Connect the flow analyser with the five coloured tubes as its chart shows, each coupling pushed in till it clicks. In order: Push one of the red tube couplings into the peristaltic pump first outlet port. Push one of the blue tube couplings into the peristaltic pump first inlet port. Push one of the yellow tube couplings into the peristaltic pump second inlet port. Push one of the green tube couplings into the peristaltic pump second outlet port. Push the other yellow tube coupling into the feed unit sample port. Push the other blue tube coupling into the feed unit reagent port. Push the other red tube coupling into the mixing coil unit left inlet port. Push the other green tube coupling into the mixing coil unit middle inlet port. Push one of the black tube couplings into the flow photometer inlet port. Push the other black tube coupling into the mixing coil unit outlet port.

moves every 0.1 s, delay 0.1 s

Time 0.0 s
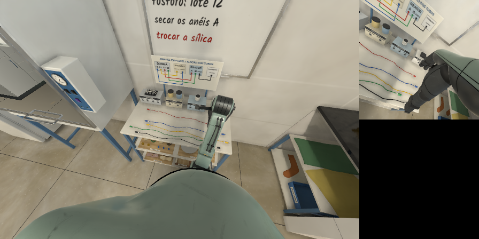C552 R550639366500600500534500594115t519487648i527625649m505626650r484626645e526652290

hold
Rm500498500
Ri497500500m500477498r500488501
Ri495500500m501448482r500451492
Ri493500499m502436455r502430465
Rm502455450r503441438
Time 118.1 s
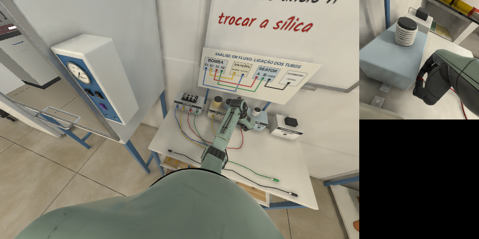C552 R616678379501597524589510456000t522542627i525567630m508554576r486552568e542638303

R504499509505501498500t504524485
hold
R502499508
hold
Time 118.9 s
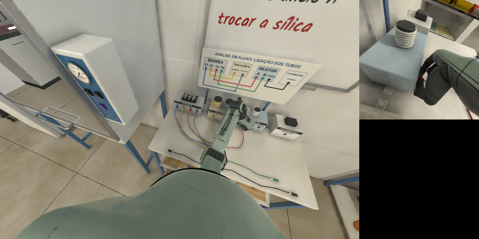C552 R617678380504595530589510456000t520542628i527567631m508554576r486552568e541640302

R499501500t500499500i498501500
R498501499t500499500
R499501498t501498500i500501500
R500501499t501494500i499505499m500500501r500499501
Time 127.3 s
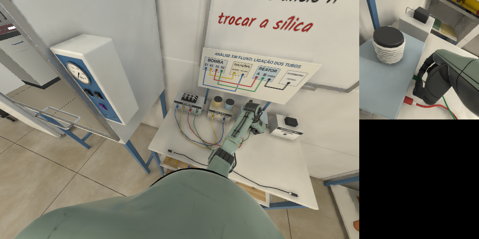C552 R629678372494597525591515461000t522542628i525567631m508554576r486552568e550636300

Rt505526484i505476482
hold
R501500503
R502500505
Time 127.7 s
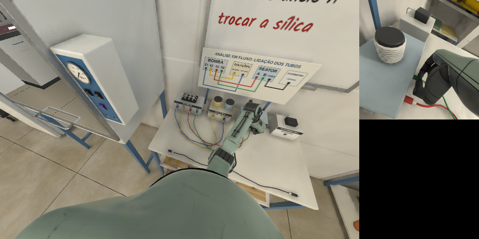C552 R629678372494597525591515462000t522542628i525567631m508554576r486552568e550636300

R503500506
R503500508
R503500509501500499500
R504499511502500499500
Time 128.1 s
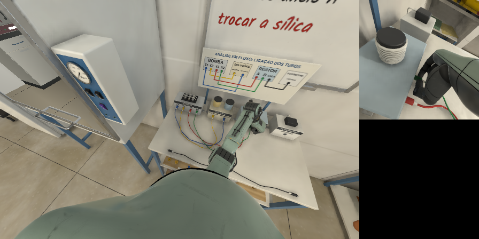C552 R630678373494597526591515462000t521542628i525567631m508554576r486552568e551636301

R503500509
Rt505525485
R502499509
hold
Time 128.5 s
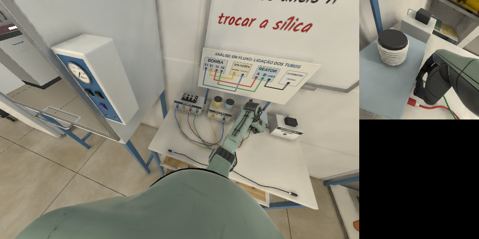C552 R630678374495596527591516462000t520543628i524567631m508554576r486552568e551635301

hold
R501500505t504514493i503485491
R500500502t500501499i500498499
R500500501t500499500i499500500
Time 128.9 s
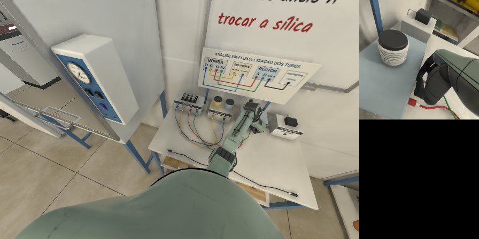C552 R630678374495596527591516461000t520543628i526567631m508554576r486552568e551635301

R499501500i499501500
R500501499t500499500i500501500
Rt500499500
Rt500495500i499504500
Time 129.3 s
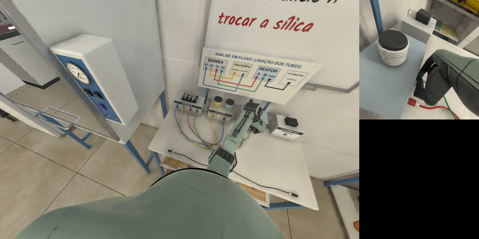C552 R630678373495596527591515462002t519541628i524569631m508554576r486552568e551636300

Rt502492500i499509499m500499506r500498505
Rt502493501m500499507r500499506
Rt502498501i500504500m500500507r500499506
Rt501502501i500499500m500500507r500499506
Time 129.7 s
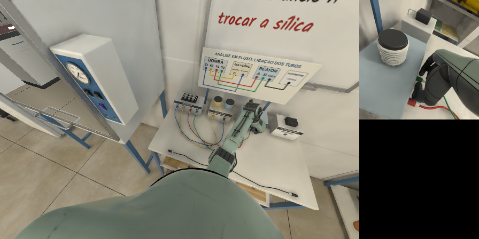C552 R630678373495596527591515462013t521533628i523578630m508553582r487550573e551636300

Ri500499500m499499506r500499505
R499499498r500499504
R497494491m500500502
R496489482500501500500t501498500i500502500
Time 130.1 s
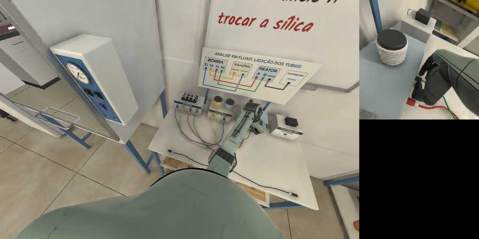C552 R629678372495596527591515462010t522536629i523577630m508552588r487549579e550636299

R499489468500502500500r500500501
R503491456500504499500
R506496451499510499500
R508500450498515499500
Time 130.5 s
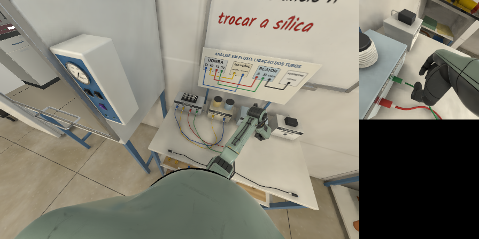C552 R630673357498596527589514457013t523534629i523579631m508553589r487549580e548643292

R508501451498517498500
R509502452498517498500
R509502453498518498500
R508502455498518498500
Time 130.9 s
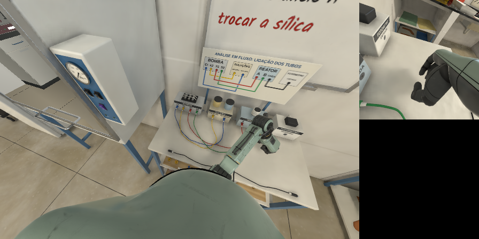C552 R634674335507597525576511435013t523534629i523579631m508553589r487549580e546648283

R508502457497518498500
R508502458497519498500
R508502458498519498500
R509502458498518498500
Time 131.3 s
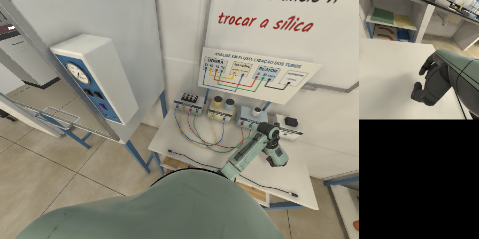C552 R638675315517597519555507417013t523534629i523579631m508553589r487549580e546650278

R508501458498518498500
R508501457498518498500
R509503456497518497500
R509504455497518498500
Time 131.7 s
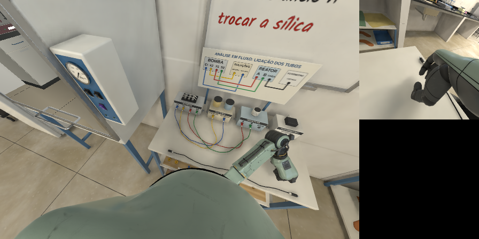C552 R642675296524596511530504405013t523534629i523579631m508553589r487549580e548651273

R508506454498517498500
R508509456498516498500
R506511464498513498500
R504510474499509499500
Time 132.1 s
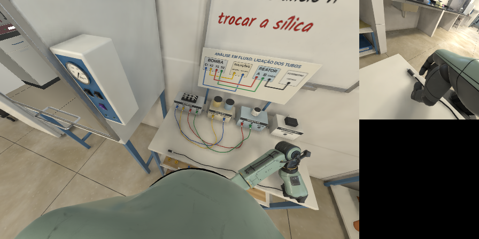C552 R646679276529596502505501400013t523534629i523579631m508553589r487549580e551651268

R502506487
R501502496
hold
hold
R510503501
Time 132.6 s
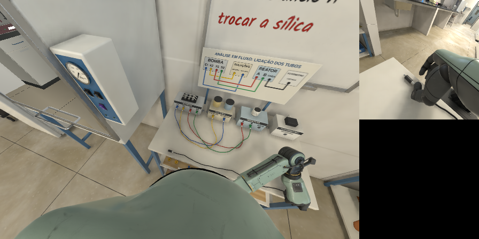C552 R647681270529596500500500400013t523534629i523579631m508553589r487549580e551651266

R518507501
R515511500
R508514500500499499500t500502500i500498500
R502511500t499505500i500495500
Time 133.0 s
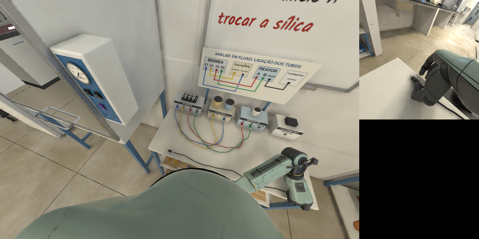C552 R652684271529596500500500400013t523534629i523579631m508553589r487549580e555649267

R499508500
Rt500503500i501495500
Ri501495500
Rt500501500i501495500
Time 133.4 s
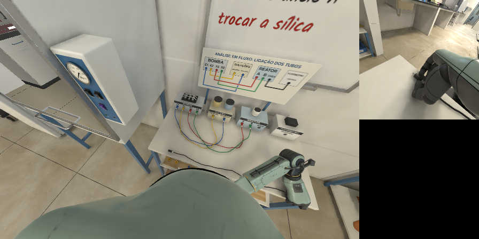C552 R653687271530595500500500400006t522538628i524574631m508553589r487549580e555650266

R500502499t500502500i500495500
Rt500499500i500499499
Rt500502499i500497498m500500498r500500498
Rt501506497i501494496m500500496r500500496
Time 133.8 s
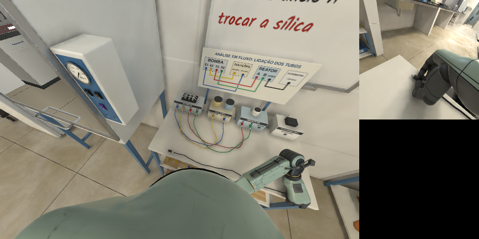C552 R653687271530595500500500400003t522539628i524569631m508553589r487549580e555650266

hold
R500500500t501508497i501493496m500500496r500500496
R500491501499499500500t502516493i503486492m500500496r500500497
R501480503499496499500t502518491i503484490m500500496r500500497
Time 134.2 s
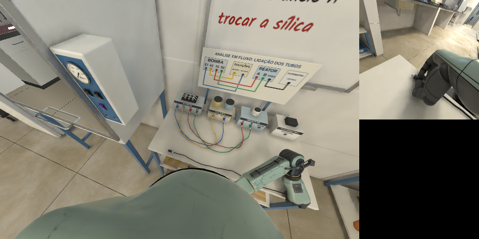C552 R653688271530595500500500400001t523540627i525568629m508553585r487549575e555650266

R505475515500491498500t502516493i503485492m500500496r500501497
R510476529499487498500t502511496i502489495m500500496r500501497
R514484539498484498500r500501497
R515494542498483498500m500500497r500501497
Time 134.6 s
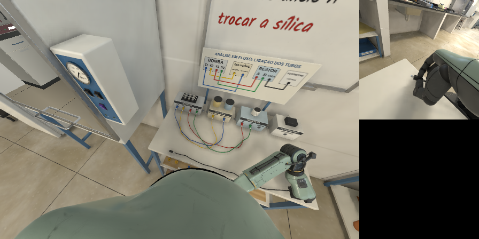C552 R656678278532595503513499401000t521542627i526567630m508553579r487550571e555649269

R515499541499483498500t503514494i501486493m500501497r500501497
R515500540499482498500t504517492i502484491r500501498
R514500539499482498500t504519490i503482488r500501499
R513501539499482498500t505522488i505480486
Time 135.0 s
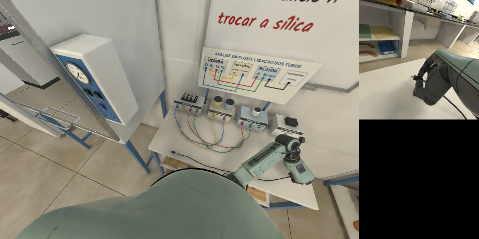C552 R662676296532594509539495408000t521542627i525567630m508554576r487551568e556646275

R514501538499482497500t505524486i505478484
R514501538499482497500t505525485i505477484
R514500538499482498500
R514500539499482498500
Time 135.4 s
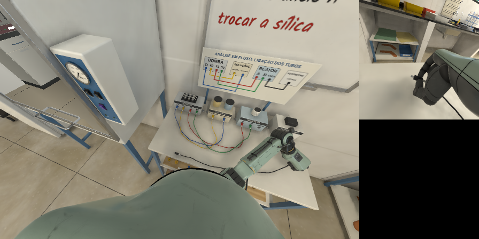C552 R669677314532594515562491422000t521542627i525567630m508554575r487552567e558643279

R515501541500483497500
R516501542500483497500
R516502543499483498500
R515502543499484498500
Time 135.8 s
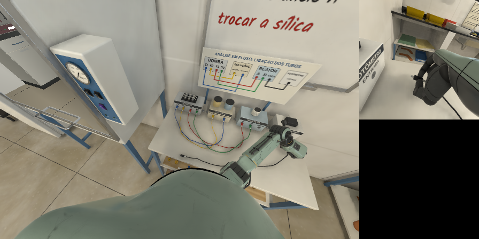C552 R675677332530593521580488442000t521542627i525567630m508554575r487552567e562638285

R512504536500487498500
R509506526501492499500
R505504514501496499500
hold
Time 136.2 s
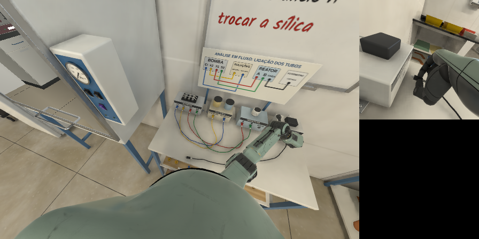C552 R681679348527593525590485458000t521542627i525567630m508554575r487552567e568629291

Rt506524486i505478485
Rt505520489i504481488m500501499r500501499
R501500500t504516492i503485491m500501498r500501498
R502501503499502498500t504512494i503488493m500501498
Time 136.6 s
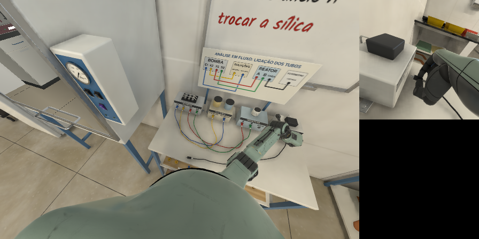C552 R681679350527593526590485459000t522542627i525567630m508554575r487552567e568629291

R503500507498504496500t503511495i502490494m500500499
R503499508498503497500t503511495i501489494m500500501r500500501
R502500507
R502499505
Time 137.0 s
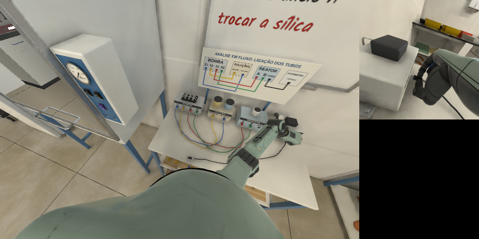C552 R683679352532592523588481456000t522541628i526567630m508555574r487552566e569625295

R501498504t504514493i502487493m500499501
R501499504t505517491i503485490r500499501
R500499505t505520490i503482489
Rt505522488i504480487
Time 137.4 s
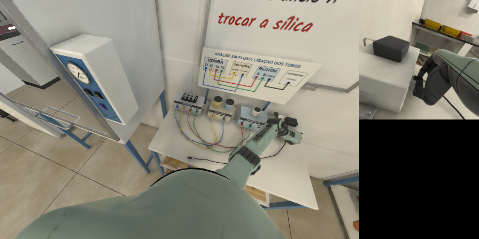C552 R683679353532592522588481456000t521542627i525567630m508554575r487552567e570623296

Rt506524486i505478485
Rt506525485i505477484
hold
R501498504
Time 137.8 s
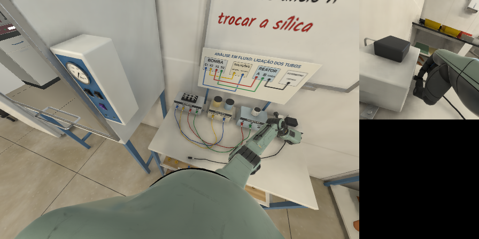C552 R683679353532592522587481456000t521542627i525567630m508554575r487552567e570623296

R502498506
R502497508
R502497510
R503498511
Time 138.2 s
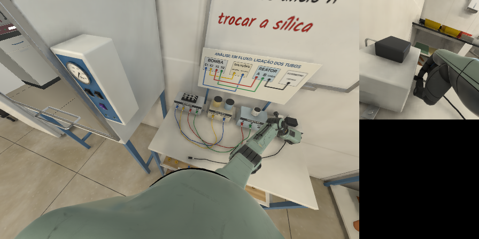C552 R683679354532592522587481456000t521542627i525567630m508554575r487552567e571622297

R503498512
R502498509500499500500t506525485i506476483
hold
hold
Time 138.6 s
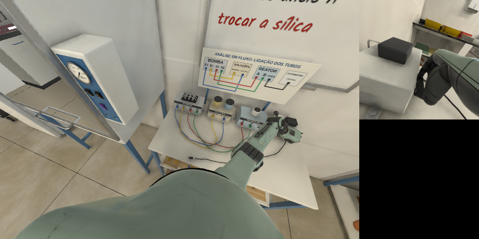C552 R684679356532592522588481456000t520543627i525567630m508554575r487552567e572619299

R501499505t504514493i503486492
R500499502t501501499i501498499
R500500501t500499500i500501500
R500501500
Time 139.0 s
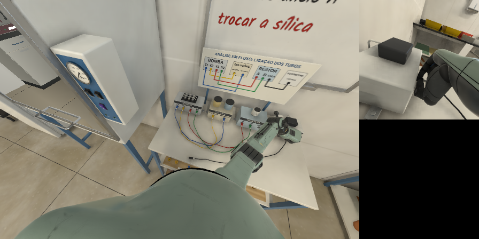C552 R684678355532592523588480456000t519542627i525568630m508554575r487552567e571621298

R500501499t501499500
R500501498i500500499
Rt500495500i499504500
Rt502493502i499508500m500499506r500498505
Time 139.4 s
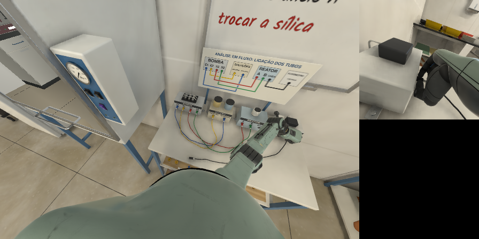C552 R684678354532592523588480456003t520540627i525569630m508554575r487552567e571621297

Rt502493501i499508500m500499507r500499506
Rt502498501i499504500m500501508r500499506
Rt501502500m500500507r500499506
Ri500499500m500500506r500499506
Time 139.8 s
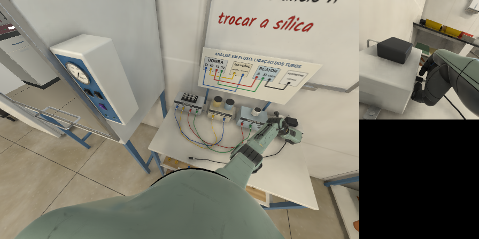C552 R684679354532592523588480456013t522533629i523577630m508553582r487550573e571621297

R499499499m500499505r500499504
R496494494r500499502
R492489488t500498500i500502500
R485489486500497500500
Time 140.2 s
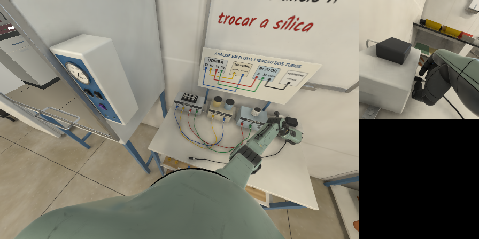C552 R683677353532592523588480456010t522536629i523577630m508552589r487549579e570624296

R480493488499493500500
R478495490499492501500
R475496491499491501500
R469498491499488501500
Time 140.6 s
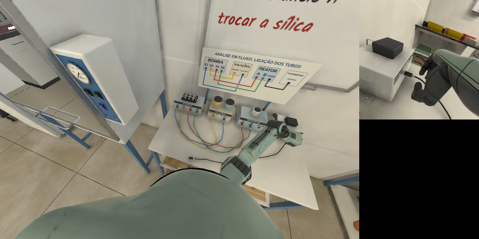C552 R675674348529592524591481464013t522534629i523579630m508552590r487548579e562636288

R463500491499485501500
R460501492498484501500
R459501492498483501500
R460501493499482502500
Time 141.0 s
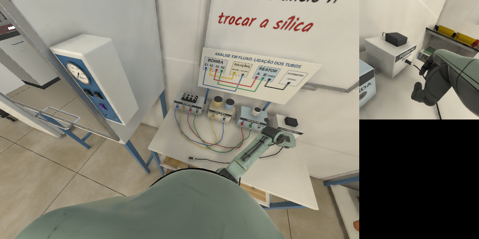C552 R659673344523593528597481484013t522534629i523579630m508552590r487548579e550648278

R461502493499482502500
R462502493498482502500
R463501494498482502500
R464501494499482502500
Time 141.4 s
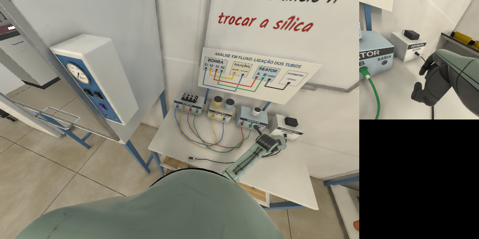C552 R641673341514594530598482511013t522534629i523579630m508552590r487548579e539656268

R464501494499483502500
R465502494498483502500
R466501494498482502500
R466501495499482503500
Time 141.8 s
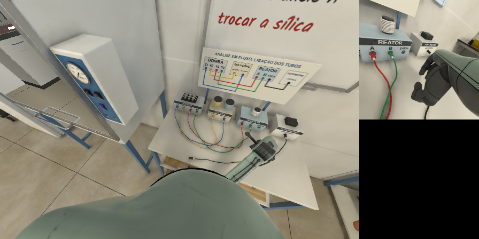C552 R624674338505595530592484537013t522534629i523579630m508552590r487548579e531660261

R465502495499482503500
R466501494499482502500
R466501494498482502500
R466501495498482502500
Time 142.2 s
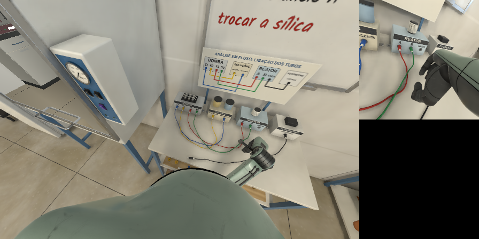C552 R608674335495596528579487560013t522534629i523579630m508552590r487548579e525662256

R466501495499482502500
R466502494498483502500
R465502494498483502500
R465501495498482503500
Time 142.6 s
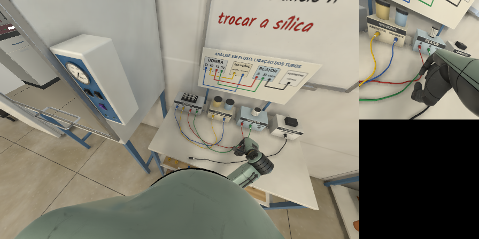C552 R593675332487597523560490579013t522534629i523579630m508552590r487548579e521663253

R465501495498482503500
R464501495498482502500
R463501494498482502500
R463501494498482503500
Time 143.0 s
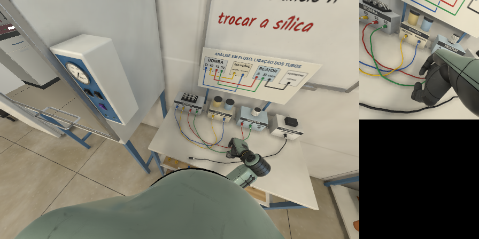C552 R576675329480597515537493593013t522534629i523579630m508552590r487548579e517663251

R462501495499482503500
R460502495499483502500
R459502494498483502500
R458502493498482502500
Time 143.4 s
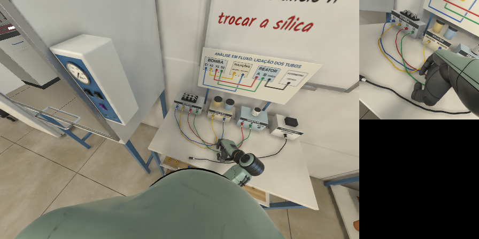C552 R559675326475597507511496599013t522534629i523579630m508552590r487548579e513664249

R457504493498482503500
R456507493498483503500
R457509493498484502500
R465510494498488502500
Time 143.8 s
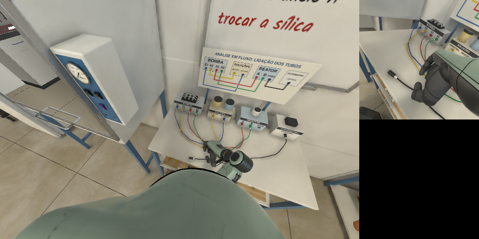C552 R539677322472596497484498599013t522534629i523579630m508552590r487548579e508664245

R475510495499491502500
R487507497500495501500
hold
hold
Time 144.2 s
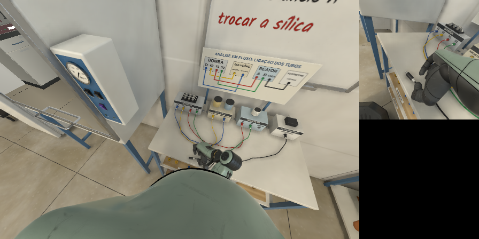C552 R528681320472596492470500595013t522534629i523579630m508552590r487548579e504664241

hold
R489504501500501501500
R479508502499502501500
R483511501
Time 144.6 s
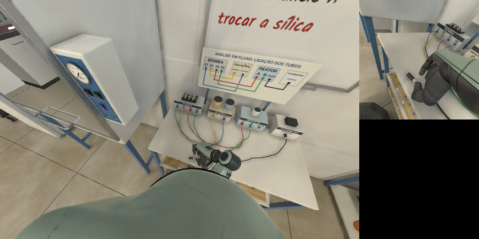C552 R526682320471595492471500596013t522534629i523579630m508552590r487548579e502664240

R491513500t500502500i500499500
R497512500t500505500i500495500
R500509500
R500505500i500495500
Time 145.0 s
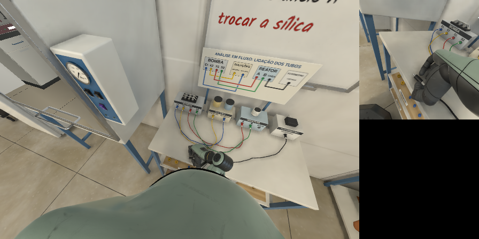C552 R521687320471595491472501596010t522536629i523577630m508552590r487548579e499664236

Ri501495500
hold
Rt500502501i501496501
Rt500500501i500496501
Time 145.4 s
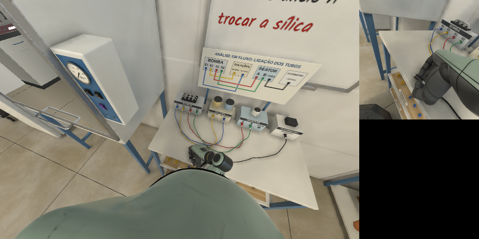C552 R521687321471595491472500596005t522538628i524571630m508552590r487548579e499664236

Rt500501500i500498499m500500499
R500503500t500504498i500496497m500500496r500500497
Rt501507497i501494496r500500496
R500501500t501509497i502492496m500500496
